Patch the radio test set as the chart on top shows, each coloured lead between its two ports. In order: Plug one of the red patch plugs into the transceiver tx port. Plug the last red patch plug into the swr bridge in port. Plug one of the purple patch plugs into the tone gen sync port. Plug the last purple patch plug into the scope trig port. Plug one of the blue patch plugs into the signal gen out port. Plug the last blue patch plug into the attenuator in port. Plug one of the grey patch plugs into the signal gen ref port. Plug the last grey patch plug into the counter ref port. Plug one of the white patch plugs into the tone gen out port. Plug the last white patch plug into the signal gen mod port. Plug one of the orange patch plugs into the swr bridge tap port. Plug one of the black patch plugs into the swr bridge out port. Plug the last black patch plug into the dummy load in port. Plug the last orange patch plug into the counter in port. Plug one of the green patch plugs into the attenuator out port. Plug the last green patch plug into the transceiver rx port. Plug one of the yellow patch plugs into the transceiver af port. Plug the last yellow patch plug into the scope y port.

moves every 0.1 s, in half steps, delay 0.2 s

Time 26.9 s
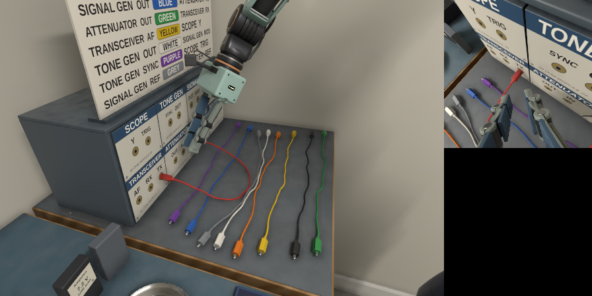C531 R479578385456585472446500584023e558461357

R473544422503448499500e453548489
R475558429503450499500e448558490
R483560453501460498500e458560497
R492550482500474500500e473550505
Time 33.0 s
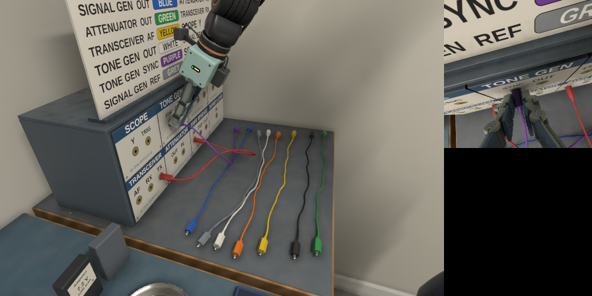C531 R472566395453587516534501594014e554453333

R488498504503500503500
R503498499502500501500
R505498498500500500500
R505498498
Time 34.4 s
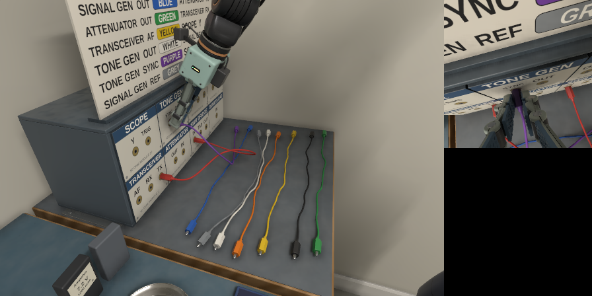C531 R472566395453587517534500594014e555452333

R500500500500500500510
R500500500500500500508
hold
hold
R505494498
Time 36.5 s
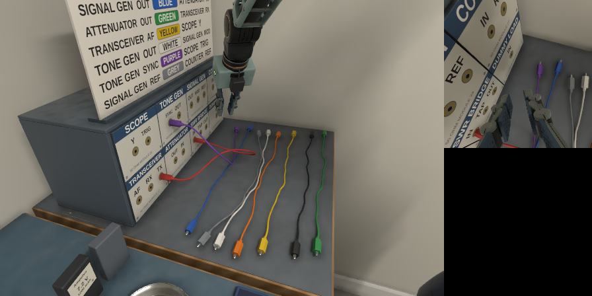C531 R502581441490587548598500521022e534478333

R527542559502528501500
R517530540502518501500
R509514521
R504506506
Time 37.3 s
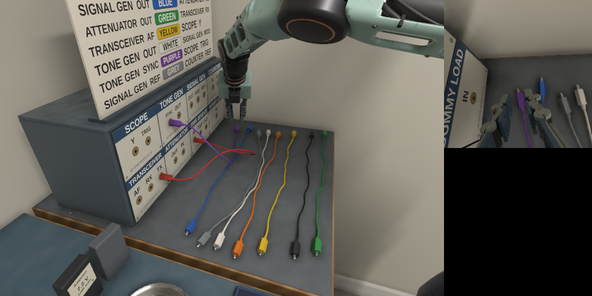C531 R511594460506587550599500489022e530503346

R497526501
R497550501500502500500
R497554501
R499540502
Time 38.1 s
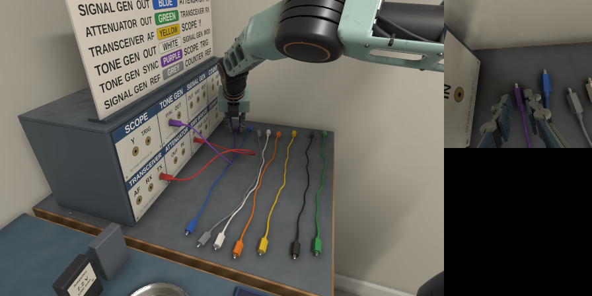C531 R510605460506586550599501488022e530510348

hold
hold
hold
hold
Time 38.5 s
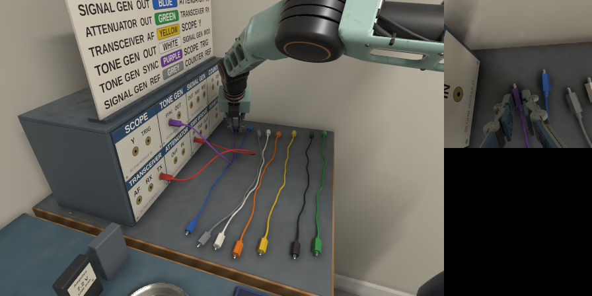C531 R510606460506586550599501488015e530509348

hold
hold
hold
R516482485500494500500
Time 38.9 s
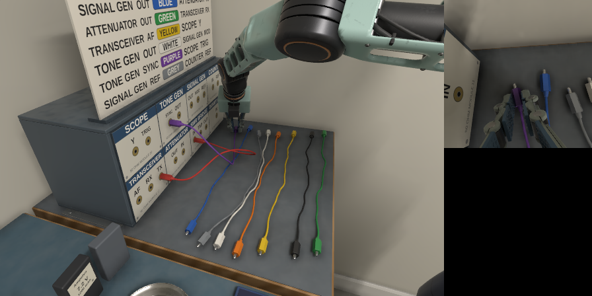C531 R510606460506586550599501488014e530509348

R534468466500486500500
R551466448499470502500
R559482443500458500500
R554490447501458498500e586362551
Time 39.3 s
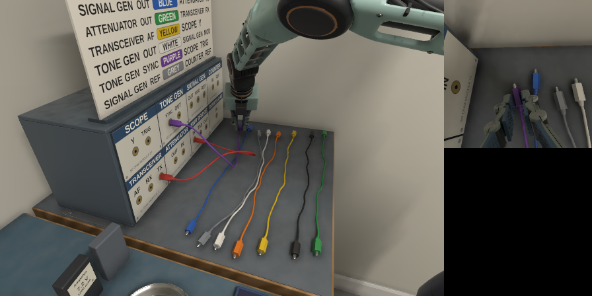C531 R515601455501586551600501496014e530501345

R541494458499466497500
R537500464497470497500
R537500464497470497500
R539494459499466497500
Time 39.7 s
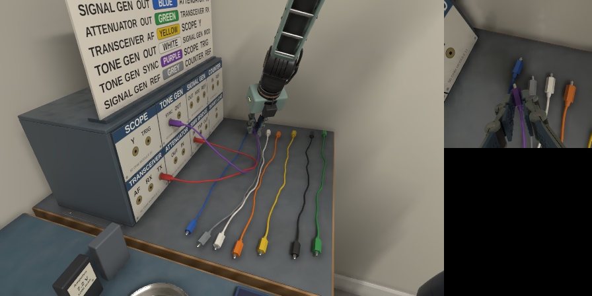C531 R525599444487586550597501524014e547472355

R536492454500464500500e630464563
R535494447499460502500e616472543
R541494423497454501500e622474534
R543490405498450499500e624476522
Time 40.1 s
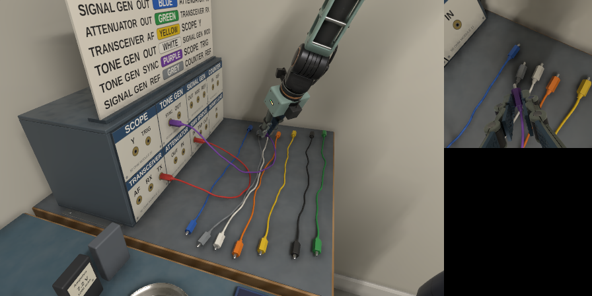C531 R533597435476586546588500548014e576460371

R531486392498452499500
R515486384498456499500
R494486385498464499500
R476484387497470501500
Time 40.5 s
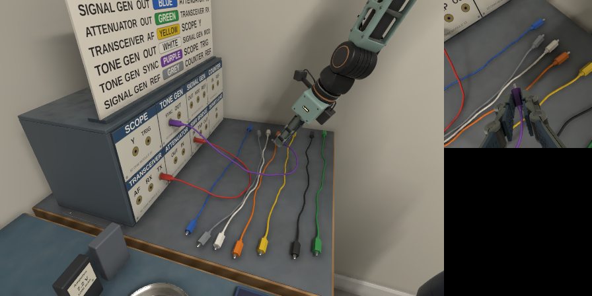C531 R541593414461585535566499575014e600454375

R457480390498474499500
R443476400498478499500
R425470415498484499500
R415464430498488499500
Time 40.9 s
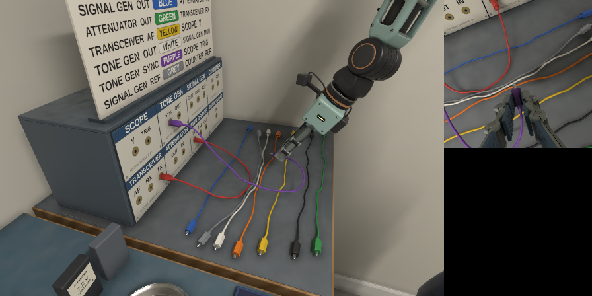C531 R535589390454585525548499588014e602449369

R402458442497490501500
R397456456499492502500
R398456471499494502500
R393456478
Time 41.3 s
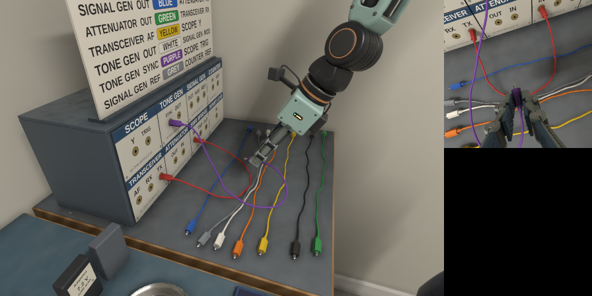C531 R516581375453586521540500592014e590442356

R400458482500496500500
R404460484
R403460486501498503500
R398464488
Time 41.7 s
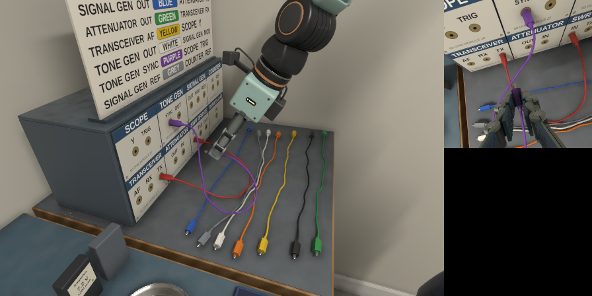C531 R494572371452586519537500593014e577440341

R409476498
R426492509
R457502512
R485502507
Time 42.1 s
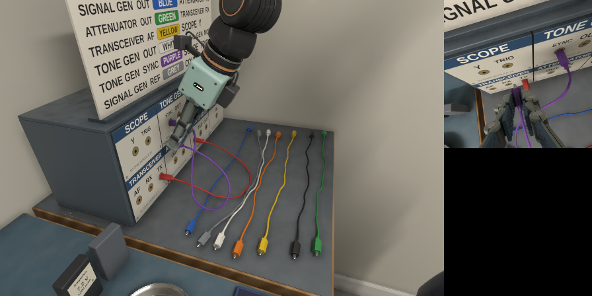C531 R473566370452586519536500593014e564443327

R497500501
hold
hold
hold
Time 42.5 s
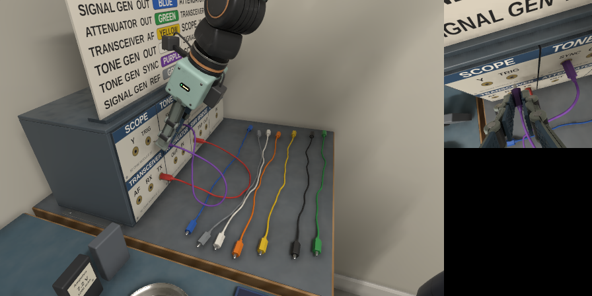C531 R470566371451585519536500593014e560446326

hold
hold
hold
hold
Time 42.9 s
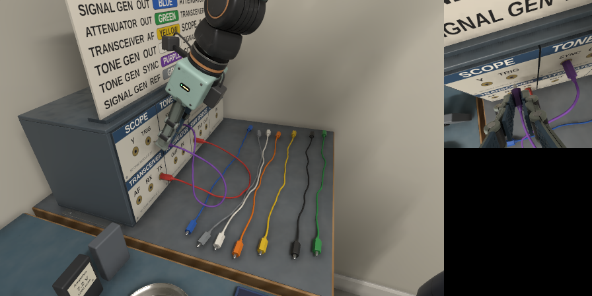C531 R470566371452585519536500593014e560446326

hold
hold
hold
R493500502
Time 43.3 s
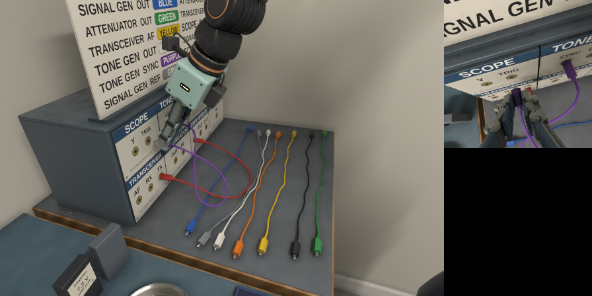C531 R470566371452585519536500593014e560446326

R485498505500498500500
R483500506
R485500507
R483498506
R478498507
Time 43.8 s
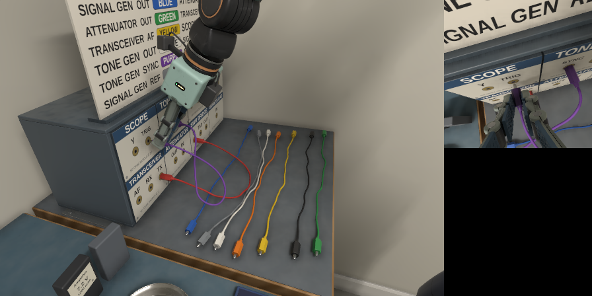C531 R467566372452586518536500593014e559447327

R472498511502500505500
R468498512504500508500
R465498515505502508500
R460496515505502510500
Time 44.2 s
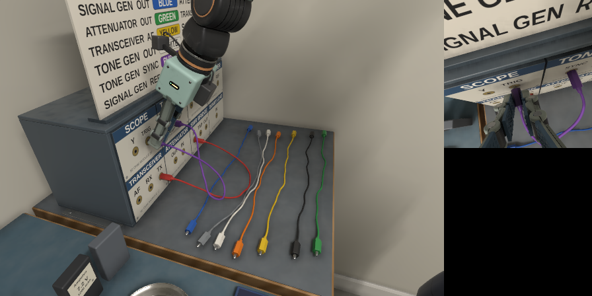C531 R465566372452586518535500594014e557449327

R465496515
R472496513504500508500
R487496506503500503500
R500498500502500501500
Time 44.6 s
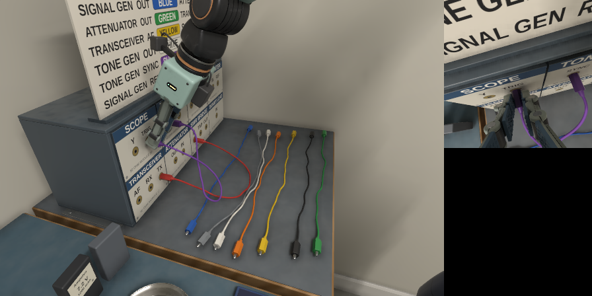C531 R464566373451585518536501593014e556450327

R504498500
hold
R503498499500500500500
hold
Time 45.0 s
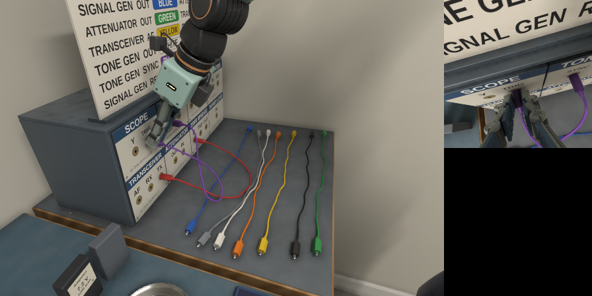C531 R464566373451585519536500593014e557449327

hold
R504498500500500500510
R504498500500500500508
hold
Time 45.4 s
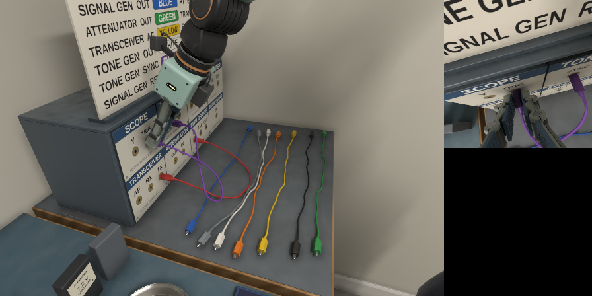C531 R464566373451585519536500593014e557449327

hold
R501496498
R513472494500502500500
R530448494500506500500
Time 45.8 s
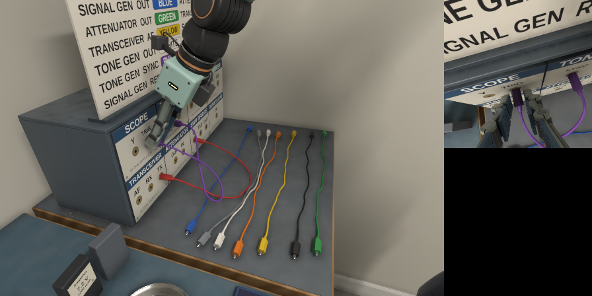C531 R464566373451585519536500593022e557448327

R543438510498516499500
R552446538498528499500
R557476570499536497500
R560506590501540498500
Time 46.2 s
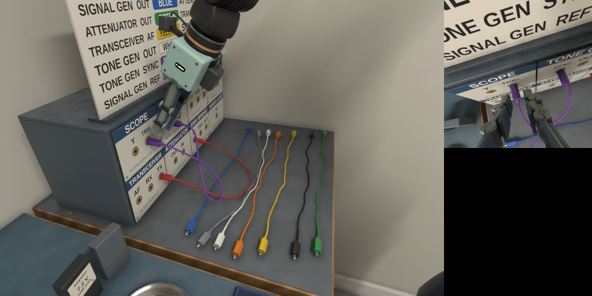C531 R470557373452585521541500591022e563443322

R561524599501544498500
R561530599500546500500
R560530599500548500500
R557532600501550498500
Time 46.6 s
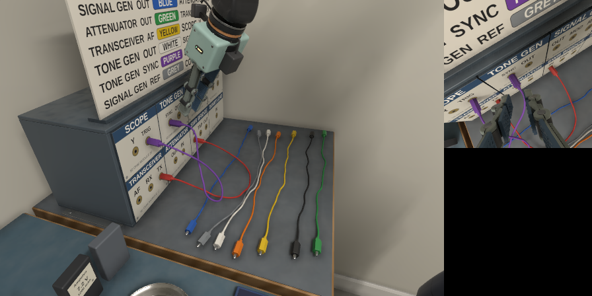C531 R483556391461586534566500575022e563443319

R555534599501550498500
R555536599500550500500e435562508
R556536597500550500500e436570517
R554538597501550498500
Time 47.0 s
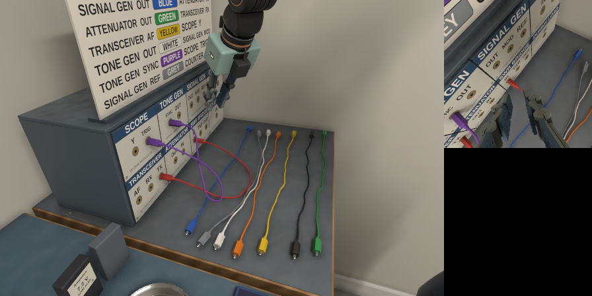C531 R495563412476586545589500546022e552452321

R554542597500548500500
R554546597502546501500
R552550596502544501500
R549556593500542500500
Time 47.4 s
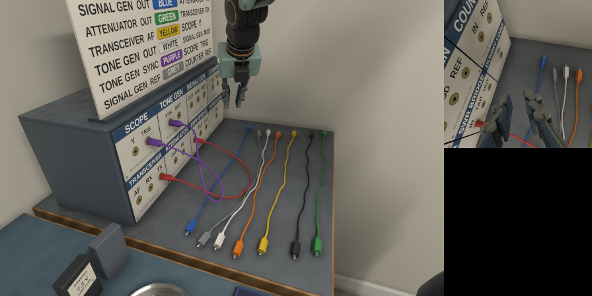C531 R507571434495587550599500510022e539468328

R546564583500538500500
R541568573502534501500
R524562545502526501500
R513552524500518500500
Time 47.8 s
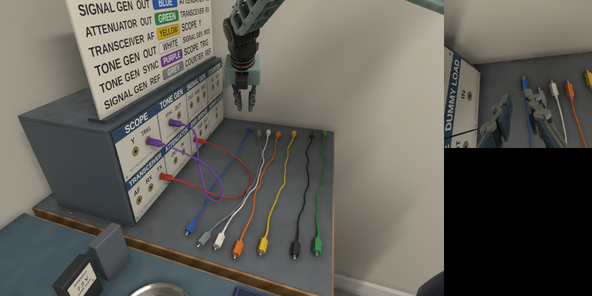C531 R519584454512587548597499478022e533488343

R504530508
R501510503
hold
hold
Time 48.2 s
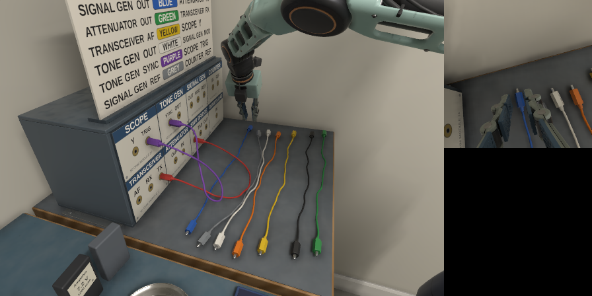C531 R522595461519587546593499464022e533501351

R497526501502500501500
R497550503e495538502
R497554503
R497538503501500503478
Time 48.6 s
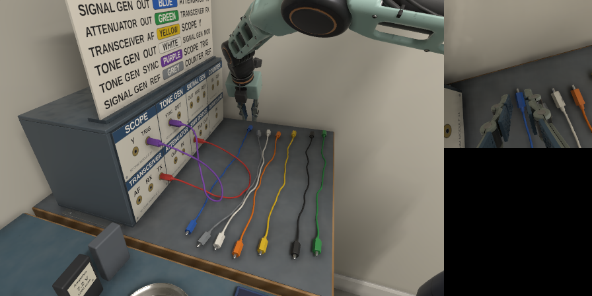C531 R522597461518587547593500464022e532502351

R500520500
R503506499500500500500
hold
hold
